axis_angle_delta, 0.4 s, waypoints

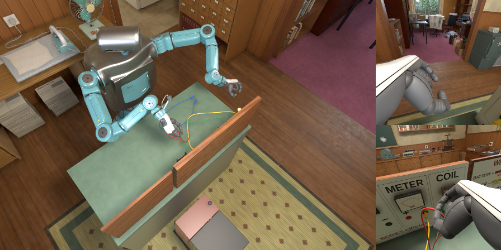R 628 -36 248, 43 57 -70, 79 -61 0, 0, tips 18 38 106, 20 50 108, 6 45 65. L 625 442 160, 70 6 -71, 7 -100 -1, 14, tips 17 -26 107, 17 -68 108, 6 -43 75. Base. Camera 1050 -445 1294, -35 37 -86, 68 74 4

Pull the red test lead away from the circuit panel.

right position: -1.1 3.2 14.7; rotation: 0.28 -0.17 0.95 16.0; gripper: 0.1; thumb: -0.1 0.3 -0.1; index: 0.1 -0.5 -0.3; middle: 0.0 0.0 0.0
left position: 0.0 0.0 0.0; gripper: 1.5; thumb: 0.0 0.0 0.0; index: 0.0 0.0 0.0; middle: 0.0 0.0 -0.1
base: 0.0 0.0 0.0
